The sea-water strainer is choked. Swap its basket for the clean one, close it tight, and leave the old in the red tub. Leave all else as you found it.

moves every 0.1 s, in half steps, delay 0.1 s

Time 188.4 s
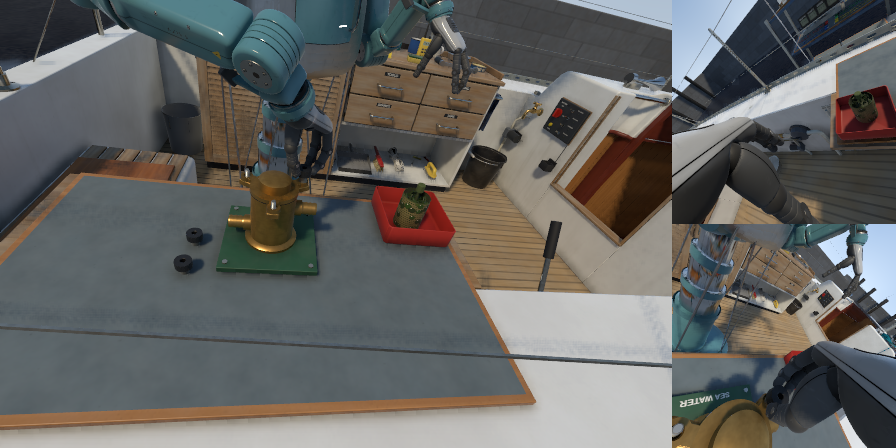C539 R496573371499600500573500568019t515530623i524564625m506564625e417512375 L572544458500600500426500568096t515512623i521394624m504394625e534546522

R502500500500544500500
R502500500500538500500i498488496
R500500500500538500500
R500500500500538500500
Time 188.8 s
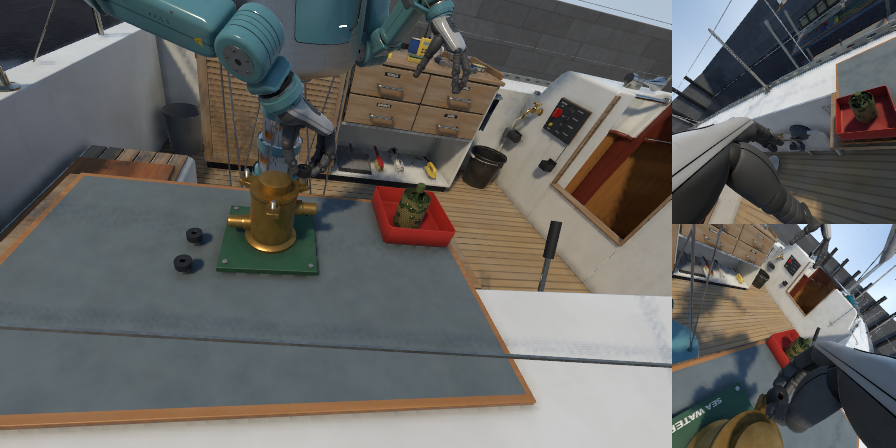C539 R496573371500600500591500541019t516530624i523564625m506564625e409509378 L572544458500600500426500568096t515512623i521394624m504394625e534546522

R500500500500536500500
R500500498500536500500
R502500498500538500500
R502500498500538500500t503529488i498486495m500486494
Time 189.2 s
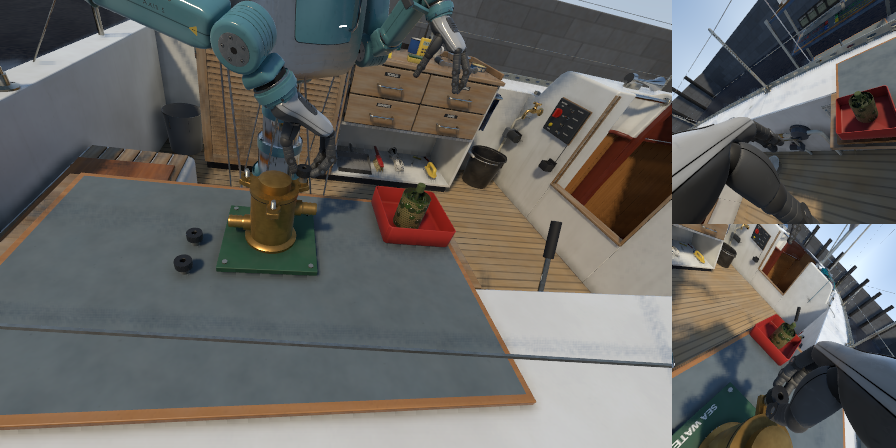C539 R496573371500600500599500515019t515530624i523564625m506564625e405508379 L572544458500600500426500568096t515512623i521394624m504394625e534546522

R500500500500538500500t504533486i498484495m499484493
R500500498500538500500t505536483i498483494m499483492
R502500498500538500500m499482491
R502500498500538500500
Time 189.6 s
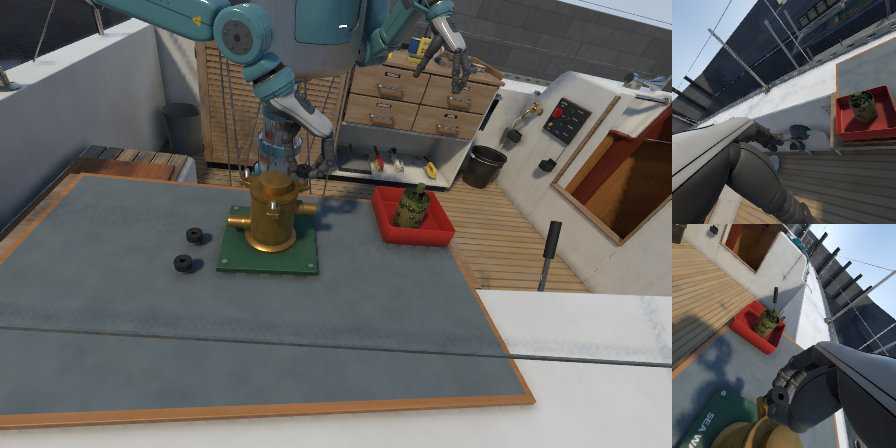C539 R496573371500600500599500487018t513530623i525563625m506564625e402509382 L572544458500600500426500568096t515512623i521394624m504394625e534546522

R502500498498534500500
R502500498498526500500t508535484i496485494
R500498496500518500500t509533485i496487495m499483492
R500498496500514500500t510532486m499484492
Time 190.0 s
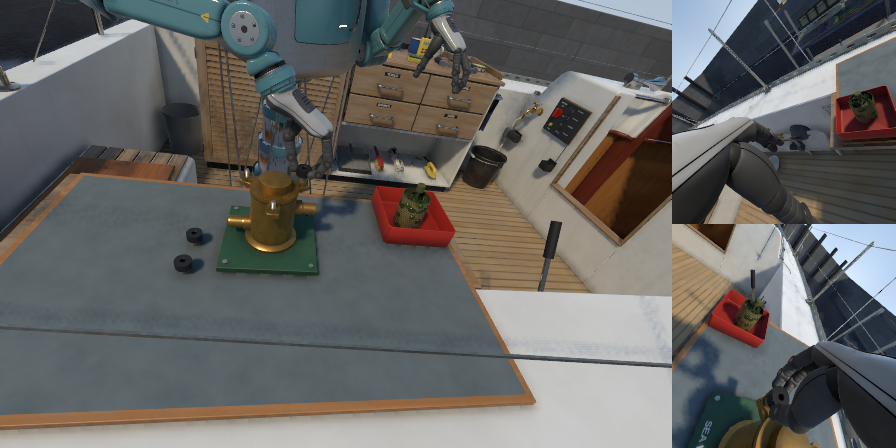C539 R496573371500600500594500467018t510530623i525562625m507564625e402514386 L572544458500600500426500568096t515512623i521394624m504394625e534546522

R500500496500514500500t511531487i497487495m499484493
R500500496500514500500
R500500496500514500500t511531487
R500500496500514502500t511531487
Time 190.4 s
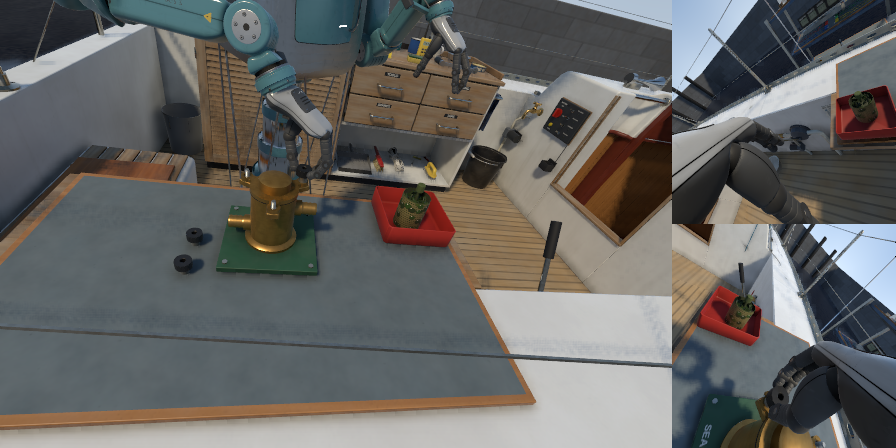C539 R496573371501600500591500458018t511530623i524563625m507564625e402517389 L572544458500600500426500568096t515512623i521394624m504394625e534546522

R500500498498512502500
R500500498498512500500
R500500496500514500500
R500500496500514502500t513531487
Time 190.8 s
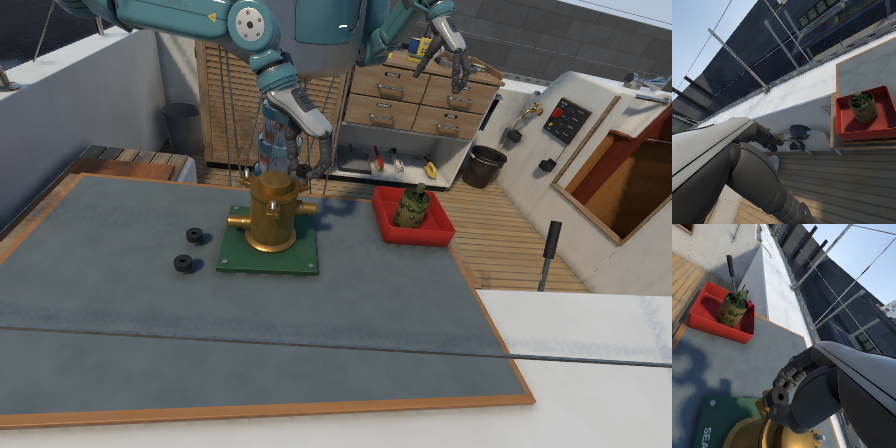C539 R496573371501600500587499450018t511530623i524563625m508564625e402519391 L572544458500600500426500568096t515512623i521394624m504394625e534546522

R500500500500498500500
hold
hold
hold
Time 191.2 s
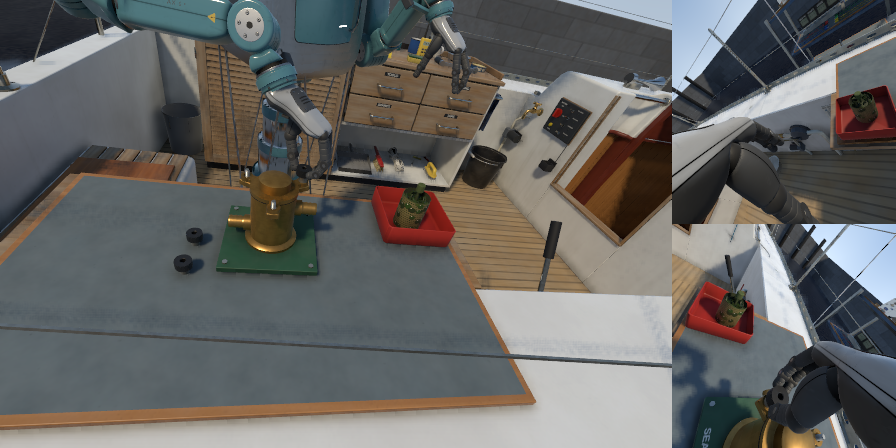C539 R496573371501600500587499450019t512530624i524563625m508564625e402520391 L572544458500600500426500568096t515512623i521394624m504394625e534546522

hold
Rt510524491i498490496m498488494
Rt504508498i499497499m499496498
Rt500499500i500501500m501500500
Rt500499500i500501500m501501500
Rt501499500i500502500m500502500
Rt501499500i500502500m500502500
Rt501494500i500506500m500505500
Rt503491500i500508500m500506500
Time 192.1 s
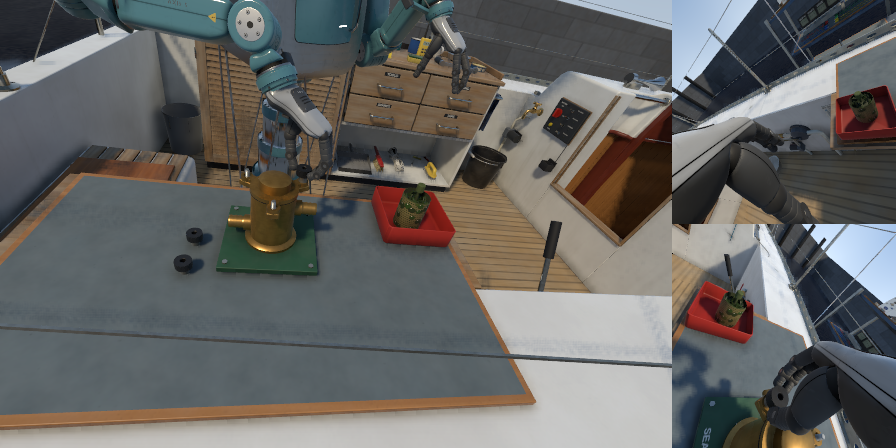C539 R496573371501600500587499450025t512527624i524566625m508567625e402520391 L572544458500600500426500568096t515512623i521394624m504394625e534546522

Rt503493500i500505500m499505500
Rt502498500
R500498500
Ri500501501
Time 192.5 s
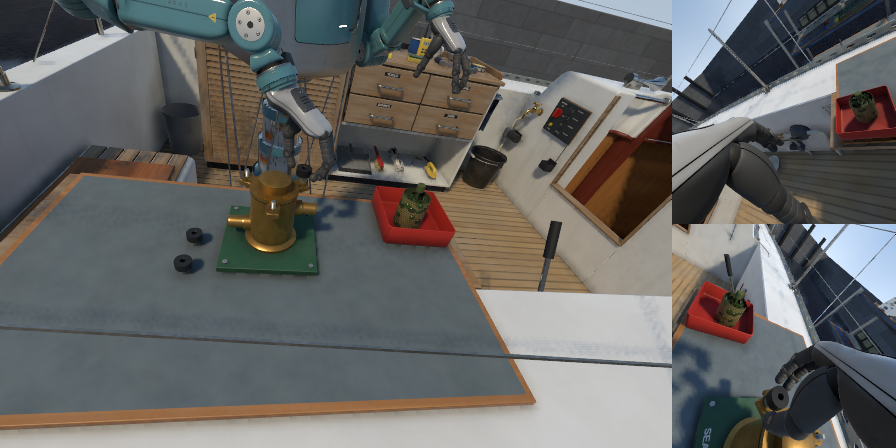C539 R496573371501600500587499450038t515519624i524573625m507573625e402520391 L572544458500600500426500568096t515512623i521394624m504394625e534546522

R500496500
R500482500
R498466498
R481462492500504500500
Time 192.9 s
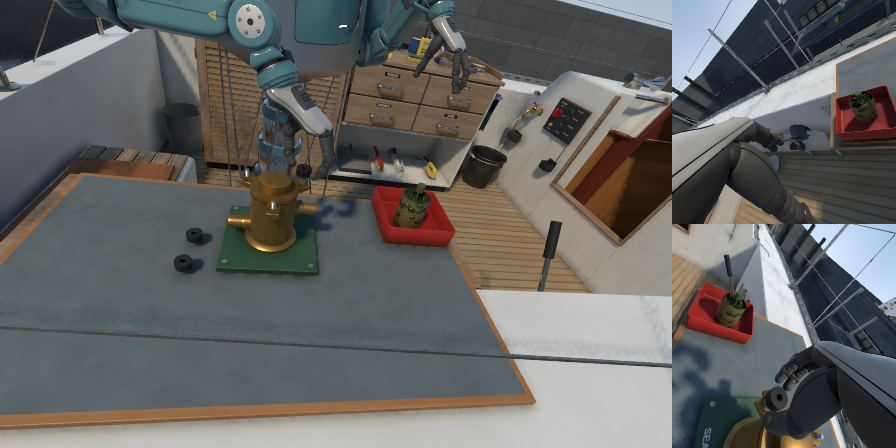C539 R496571371501600500587499450038t515520624i524574626m507573625e402519391 L572544458500600500426500568096t515512623i521394624m504394625e534546522

R460466485500508500500
R430478474500514500500
R407490465500520500500e429424513
R397502463500524500500e430454549
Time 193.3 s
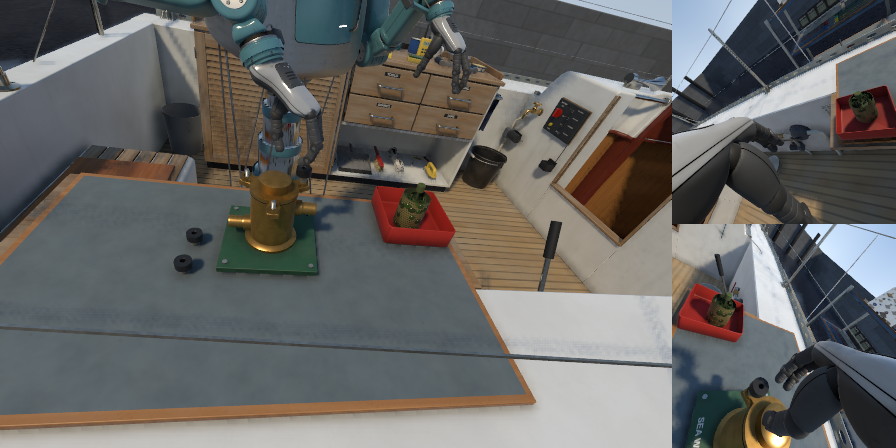C539 R487564368501600500583499445038t515520624i524574626m507573625e394510389 L572544458500600500426500568096t515512623i521394624m504394625e534546522

R392514461500526502500e439484574
R392536461500528502500e451498577
R401556462500526502500
R420580470500516502500
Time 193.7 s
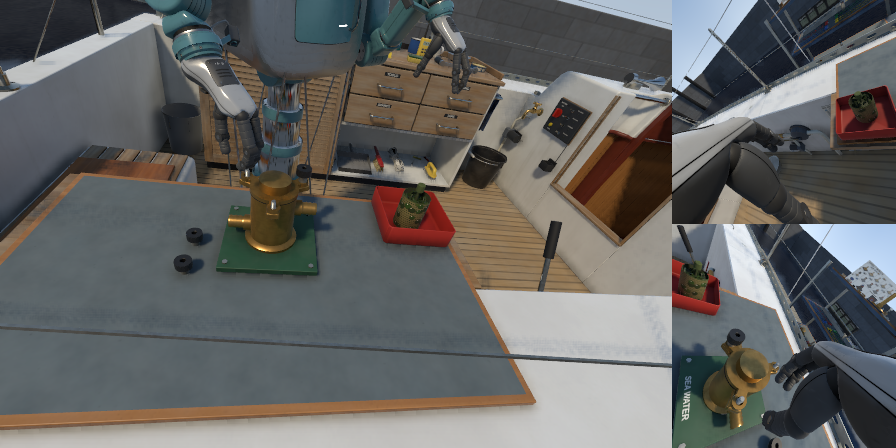C539 R465567360501600500572499430038t515520624i524574626m507573625e381503402 L572544458500600500426500568096t515512623i521394624m504394625e534546522

R439596477498506502500
R460602485
R477596493
R492572497
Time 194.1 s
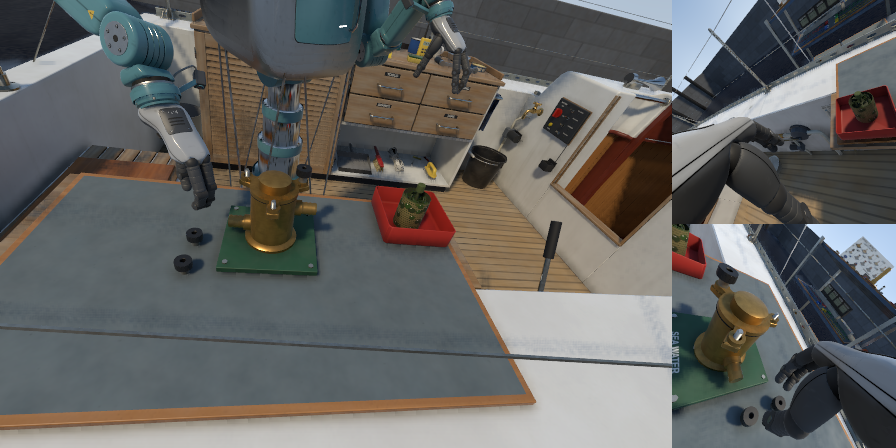C539 R451586354500600500566500425038t515520624i524574626m507573625e380507408 L572544458500600500426500568096t515512623i521394624m504394625e534546522

R498548500
R500524500
R500508500
hold
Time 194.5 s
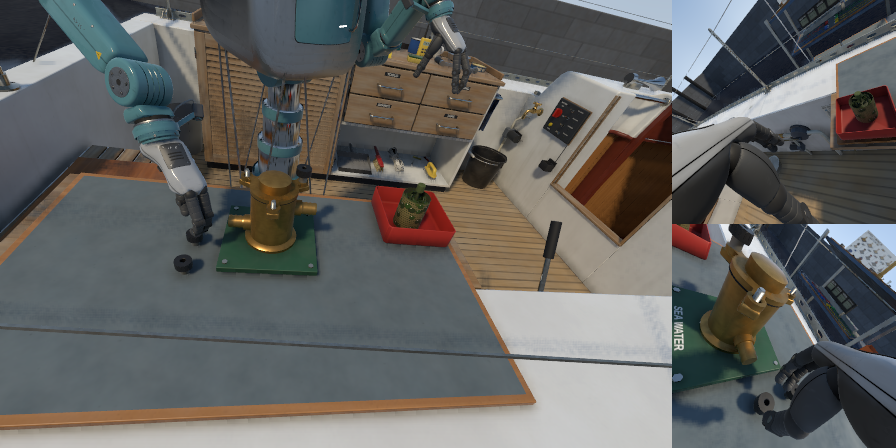C539 R450598354500600500566500425038t515520624i524574626m507573625e384513409 L572544458500600500426500568096t515512623i521394624m504394625e534546522

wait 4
R500498500
hold
hold
hold
R500518500
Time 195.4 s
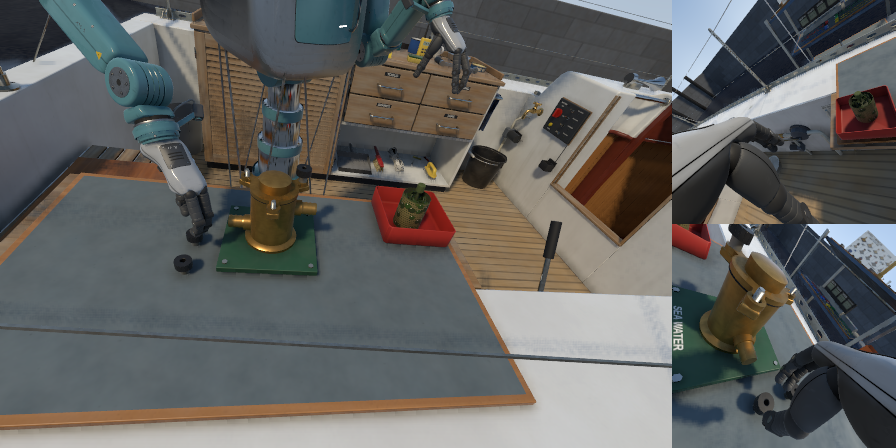C539 R450597354500600500566500425038t515520624i524574626m507573625e384513409 L572544458500600500426500568096t515512623i521394624m504394625e534546522

R502534498t500502501i500496500m500497500
R502536500t500508501i500493500m500492500
R500530500t500511500m500490500
R500518500t500505500i500493500m500495500
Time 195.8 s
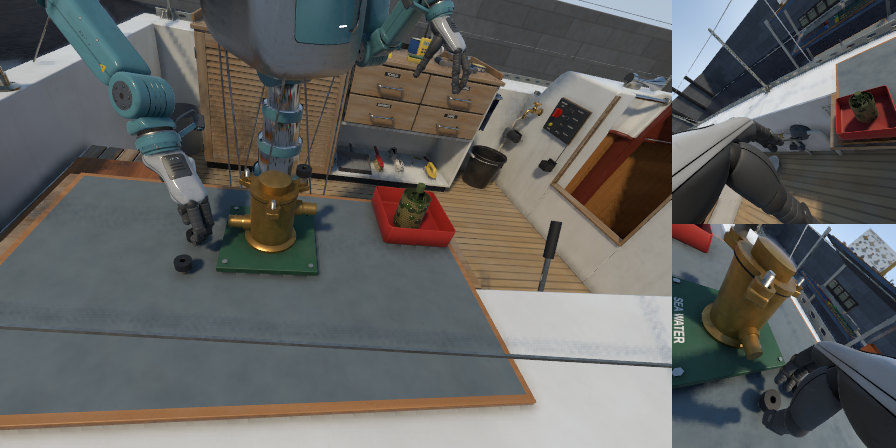C539 R450603354500600500566500425032t515523625i524570626m507570625e386516409 L572544458500600500426500568096t515512623i521394624m504394625e534546522

R500506500t500502500i500497500
R500502500t501507498i499496499m499497499
Rt502515495i499494497m499494497
hold
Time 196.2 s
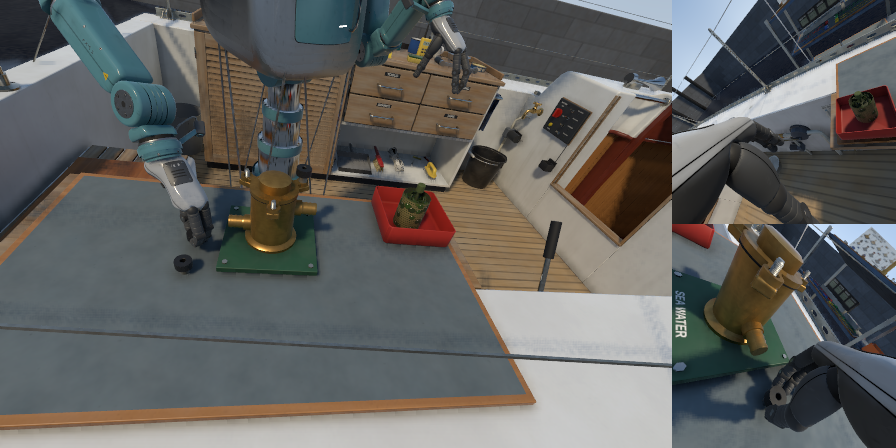C539 R450605354500600499566500425022t515528625i524565626m507565625e387518410 L572544458500600500426500568096t515512623i521394624m504394625e534546522

Rt501514496i499492498m500493498
Rt501513497
R500500500m500493498
hold
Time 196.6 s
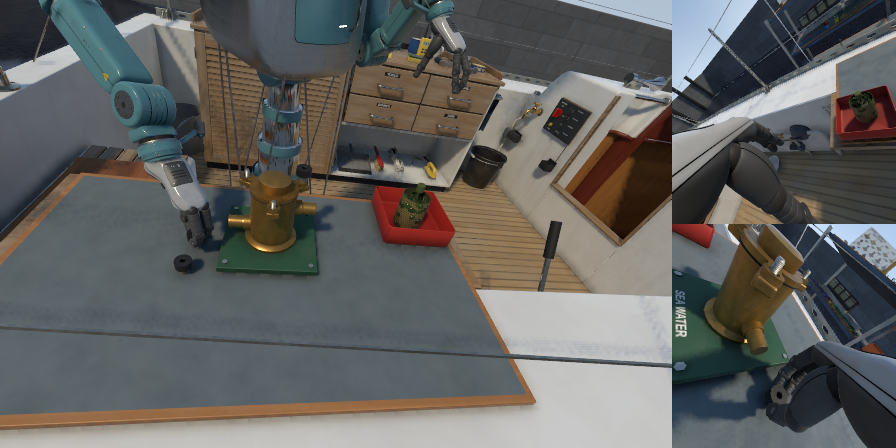C539 R450605354500600500566500425019t515530624i524565625m506564625e387518410 L572544458500600500426500568096t515512623i521394624m504394625e534546522

Re504510514
Re508524531
Re513534541
Re518536544
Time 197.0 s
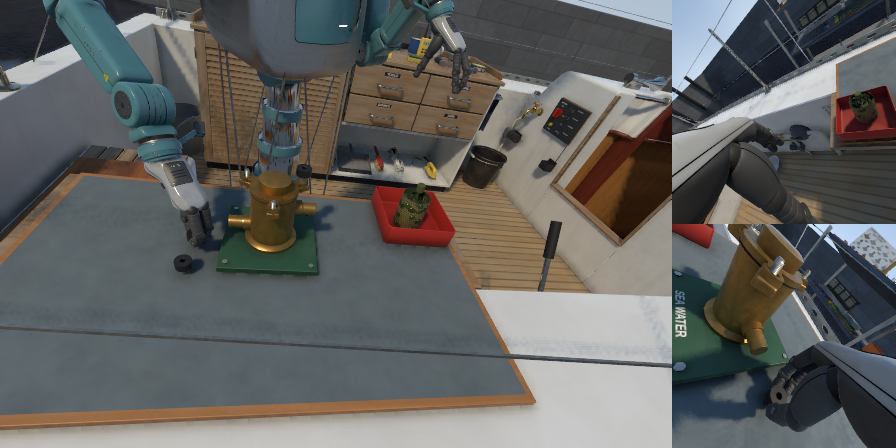C539 R450605354500600500566500425019t515530624i524564625m506564625e388520413 L572544458500600500426500568096t515512623i521394624m504394625e534546522

Re524538545
Re530538545
Re522526530
hold
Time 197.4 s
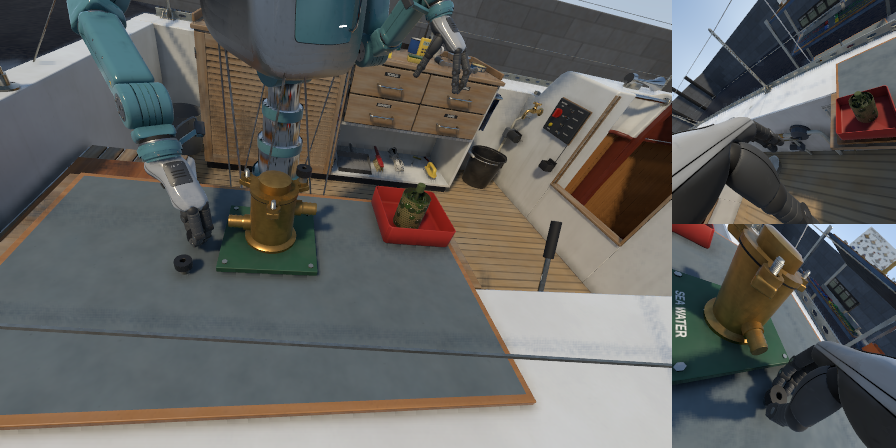C539 R450605354500600500566500425019t515530624i524564625m506564625e392528422 L572544458500600500426500568096t515512623i521394624m504394625e534546522

hold
R500498500
R500480500500492500500
R500456500500482500500
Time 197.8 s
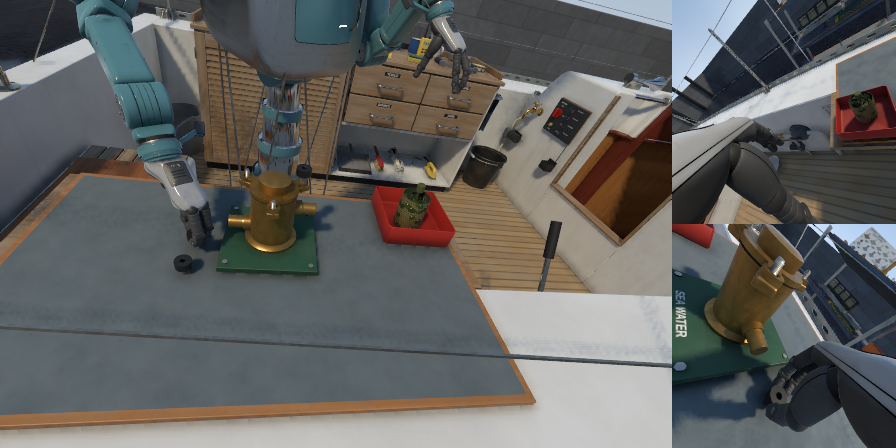C539 R450605354500600500566500425019t515530624i524564625m506564625e393529424 L572544458500600500426500568096t515512623i521394624m504394625e534546522

R502426500500462500500e446428442
R504402503502442500500e437388411
R518392512502426500500t501516495i498492497m500493497e451372397
R531396520502418500500t501518494i498491497m500492496e477390410
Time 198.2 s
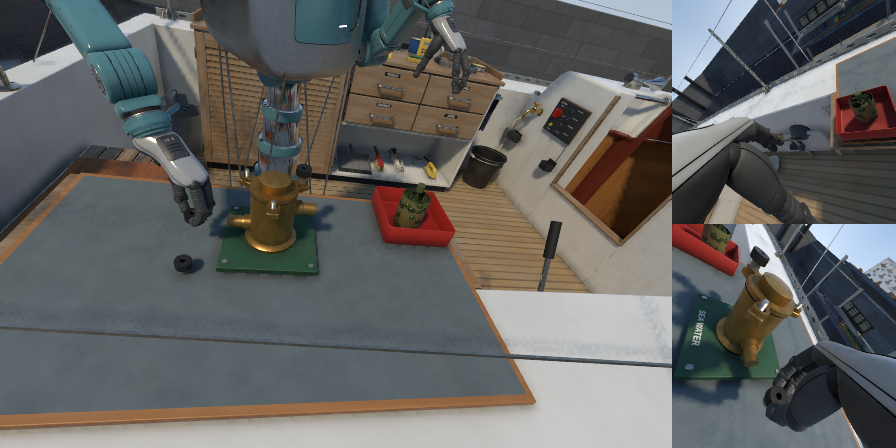C539 R450590354500600499584500445019t515530624i524564625m506564625e383514412 L572544458500600500426500568096t515512623i521394624m504394625e534546522

R533418522502416500500t501520493i498490497m500491496e503430427
R529444521502414500500
R528458517502412500500t502519494
R529464519502414500500
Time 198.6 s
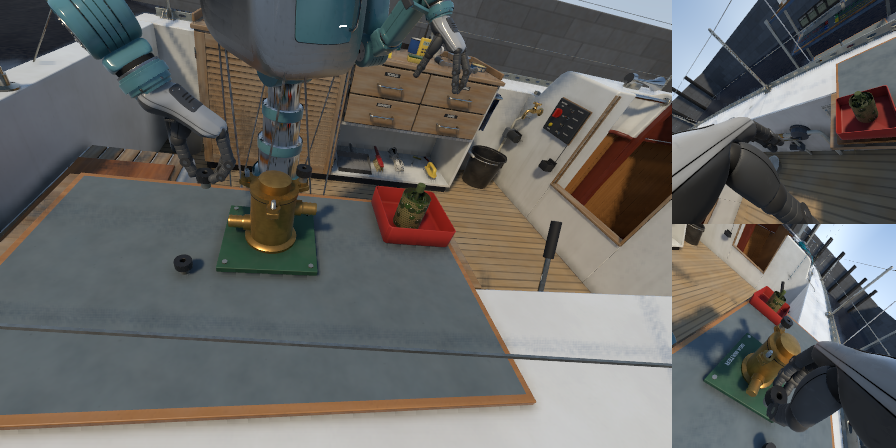C539 R456573358499600500600501503019t514530624i524564625m506564625e382498396 L572545458500600500426500568096t515512623i521394624m504394625e534546522

R529470519502420500500
R529472519500426500500
R529474519500426500500e550520462
R531476522502424500500e557548473
